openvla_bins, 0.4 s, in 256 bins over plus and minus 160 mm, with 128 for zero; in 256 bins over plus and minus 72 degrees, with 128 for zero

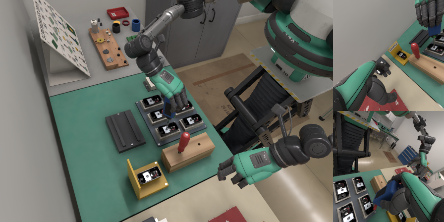R 20 -31 761, 0 63 78, 89 36 -30, 36, tips 18 20 124, 21 70 125, 4 71 125, -13 67 121, -27 67 109. L 190 171 626, -11 57 82, 97 -10 20, 54, tips 15 -12 124, 23 -81 125, 6 -81 126, -10 -40 66, -21 -40 59. Base. Camera 1584, 11 -59 -80

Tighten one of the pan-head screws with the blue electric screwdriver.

127 127 126 131 115 111 51 127 127 130 128 127 128 128 129 129 127 129 129 128 128 128 128 128 128 128 128 128 143 128 128 128 128 128 128 128 128 128 128 128 128 128 128 128 128 128 128
